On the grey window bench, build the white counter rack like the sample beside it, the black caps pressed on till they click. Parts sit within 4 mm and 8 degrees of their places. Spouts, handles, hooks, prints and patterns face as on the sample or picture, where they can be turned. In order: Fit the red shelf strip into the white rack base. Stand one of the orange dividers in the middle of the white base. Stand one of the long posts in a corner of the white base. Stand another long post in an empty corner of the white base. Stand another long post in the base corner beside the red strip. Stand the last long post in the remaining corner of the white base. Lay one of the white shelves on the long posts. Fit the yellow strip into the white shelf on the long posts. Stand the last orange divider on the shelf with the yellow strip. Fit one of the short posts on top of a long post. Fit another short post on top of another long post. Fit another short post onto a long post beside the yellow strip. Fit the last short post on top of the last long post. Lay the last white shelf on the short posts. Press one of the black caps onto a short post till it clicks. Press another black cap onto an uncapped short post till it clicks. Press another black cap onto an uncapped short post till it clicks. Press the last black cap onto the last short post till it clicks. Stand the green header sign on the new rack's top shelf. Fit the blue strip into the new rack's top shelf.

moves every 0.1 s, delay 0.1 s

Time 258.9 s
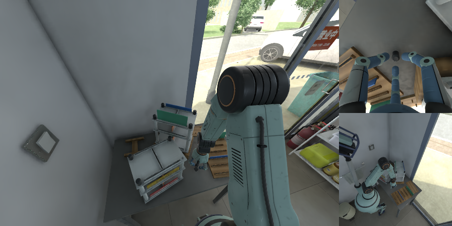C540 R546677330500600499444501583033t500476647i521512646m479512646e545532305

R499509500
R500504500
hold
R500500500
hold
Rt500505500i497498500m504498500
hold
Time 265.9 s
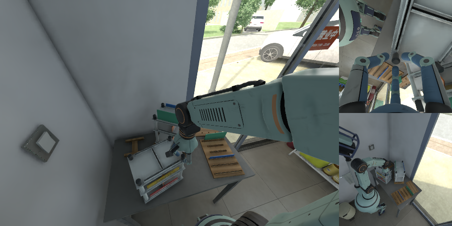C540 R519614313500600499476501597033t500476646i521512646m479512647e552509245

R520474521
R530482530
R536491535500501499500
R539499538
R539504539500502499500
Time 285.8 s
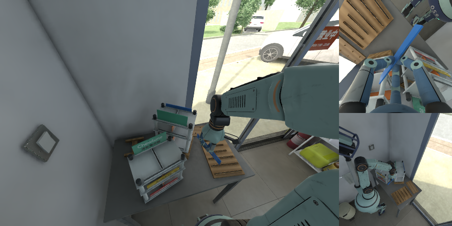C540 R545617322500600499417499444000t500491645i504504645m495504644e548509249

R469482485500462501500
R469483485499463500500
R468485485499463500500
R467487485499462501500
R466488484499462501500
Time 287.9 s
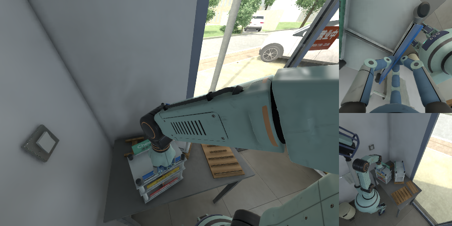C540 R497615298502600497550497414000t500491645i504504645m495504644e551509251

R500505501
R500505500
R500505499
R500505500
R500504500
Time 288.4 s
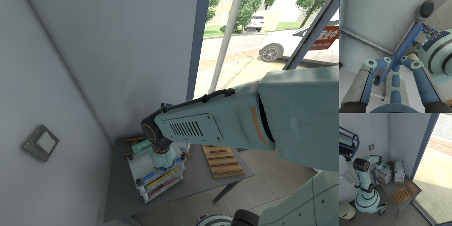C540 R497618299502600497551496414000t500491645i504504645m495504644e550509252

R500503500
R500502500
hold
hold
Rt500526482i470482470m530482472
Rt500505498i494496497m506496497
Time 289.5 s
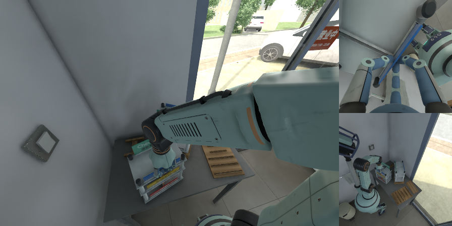C540 R497619299502600497551496414011t500484646i510508646m490507645e550509253

Rt500497501i505501501m495502501
R500497500i503501501m497501501
R500491500
R500482499t500501500
R501471498t500501500
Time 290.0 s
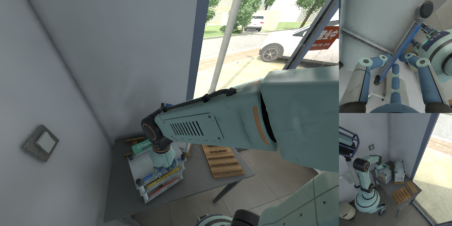C540 R497616299502600497551497414020t500481647i515509647m485509646e551509252

R503465496
R505465492
R505472490
R504484492
R502495496
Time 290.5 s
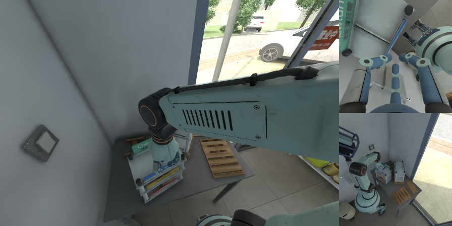C540 R499600295502600498550497414019t500482646i515509647m485509646e559509244

hold
hold
R501500500
hold
R500500500
hold
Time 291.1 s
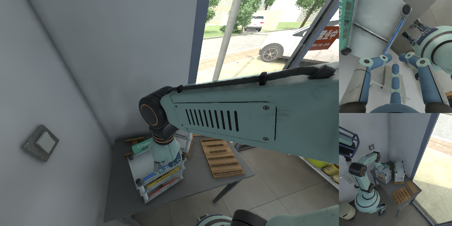C540 R499599294502600497550497414019t500482646i515509647m485509646e561509243

hold
hold
hold
hold
hold
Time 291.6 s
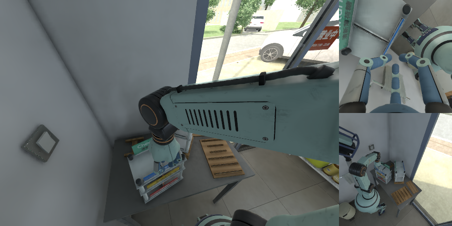C540 R499599294502600497550497414019t500482646i515509647m485509646e561509243

hold
hold
hold
hold
hold
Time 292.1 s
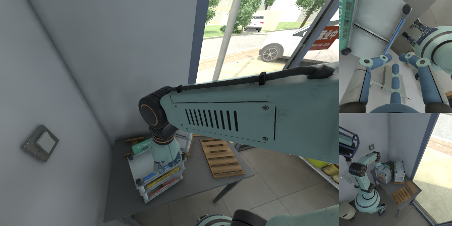C540 R499599294502600497550497414019t500482646i515509647m485509646e561509243

done
